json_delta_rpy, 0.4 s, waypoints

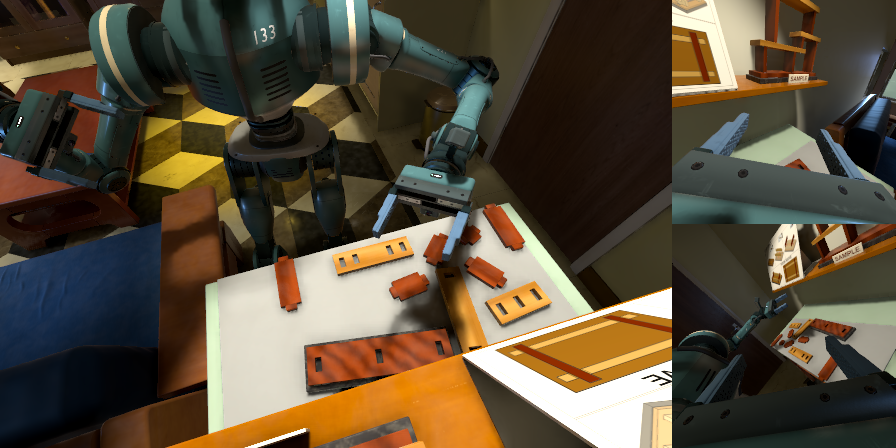R 303 -208 406, 30 93 -22, 84 -36 -41, 110. L 482 259 319, 84 -54 -7, -55 -83 -13, 94. Base. Camera 710 155 705, -57 -1 -82, 8 99 -7

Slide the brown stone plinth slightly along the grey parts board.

{"right": {"position": {"x": 0.1, "y": -0.1, "z": 0.2}}, "left": {"position": {"x": 33.3, "y": -20.4, "z": -69.2}, "rotation": {"roll": 16.6, "pitch": 13.9, "yaw": -11.9}}}
